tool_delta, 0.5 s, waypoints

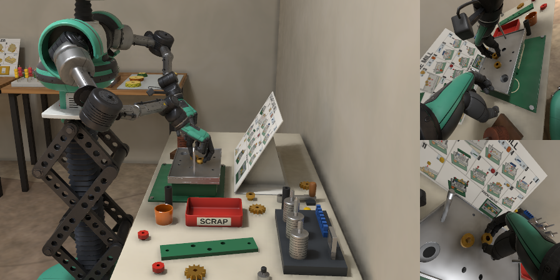R -34 594 1530, 2 100 -1, 100 -2 -7, 21, tips 16 28 124, 24 65 125, 6 64 125, -10 43 56, -22 42 51. L -102 566 1701, 0 100 1, -69 -1 73, 38, tips 15 -20 124, 24 -73 125, 6 -73 125, -10 -40 66, -21 -40 59. Base. Camera 692, 0 33 95, 100 0 0

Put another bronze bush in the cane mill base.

R501499505500500500485t500508498i499496499m500495498r500500500l501500500 L500500500500500500501i500499499m500501500r500500500l500500500
